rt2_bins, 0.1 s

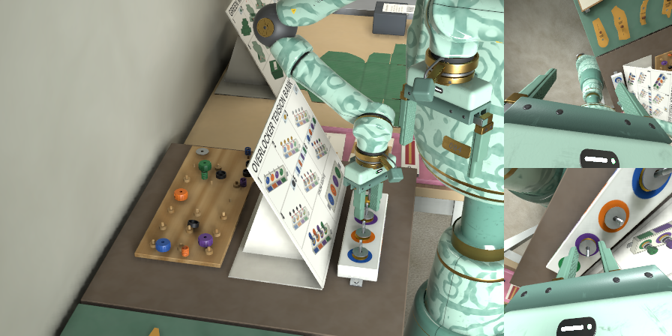R 109 -220 55, 0 0 -100, 100 -1 0, 38. L 389 134 466, 0 0 -100, 0 -100 0, 110. Base. Camera 1264 729 1080, -56 -64 -53, -75 66 -1

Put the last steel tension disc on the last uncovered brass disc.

0 136 131 139 128 128 128 167 128 128 128 128 128 128 0 128 128 128
